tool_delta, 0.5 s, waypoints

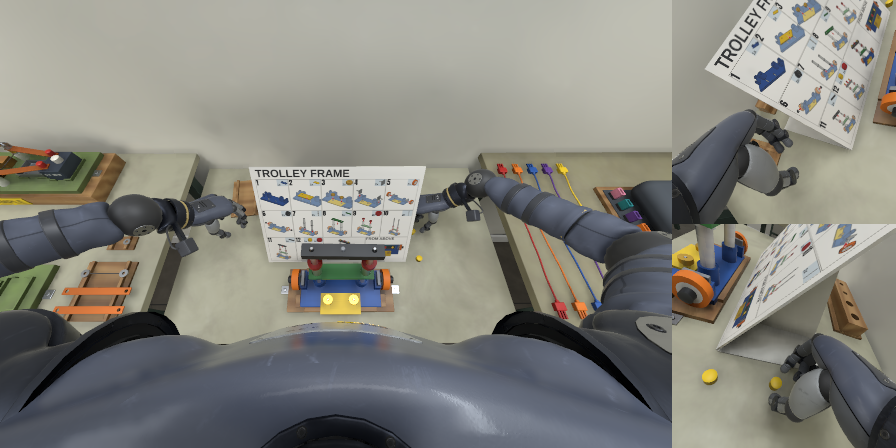R 252 665 325, -7 97 -25, -97 0 26, 19, tips 15 23 124, 15 70 125, 6 43 74, -10 40 66, -21 39 60. L -270 549 267, 0 100 -1, -64 0 -76, 28, tips 15 -26 124, 24 -69 126, 7 -68 125, -10 -40 66, -21 -39 60. Base. Head 0 63. Camera 692, 0 89 45, 100 0 0

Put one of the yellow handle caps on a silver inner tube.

R499500512500500500494t500505500i500497500m500500500r500500500l500500500 L500500500500500500501t500500500i500499500m500500500r500500500l500500500 B500500500
